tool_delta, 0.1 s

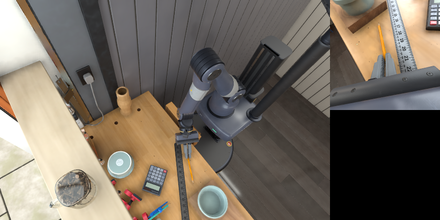R 185 1004 292, 12 61 -78, -99 -1 -16, 7. Camera 1020, 6 87 48, 100 -7 0

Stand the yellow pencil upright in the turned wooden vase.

R514508482496502513494
